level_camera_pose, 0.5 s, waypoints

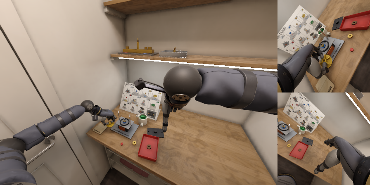R 114 270 283, 0 100 0, 38 0 93, 96, tips 15 -12 123, 21 106 124, 4 106 125, -13 107 122, -28 104 102. L -213 529 495, 0 100 0, -83 0 -56, 7, tips 18 -31 107, 18 -61 109, 6 -45 63, -10 -43 56, -22 -42 51. Base. Camera 652, 0 48 88, 100 0 0
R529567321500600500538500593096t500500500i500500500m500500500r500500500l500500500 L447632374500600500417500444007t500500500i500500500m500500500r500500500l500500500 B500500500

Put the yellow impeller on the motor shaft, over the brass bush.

L468627388500600500427500432000t501494496i502507496m500501500l501501500
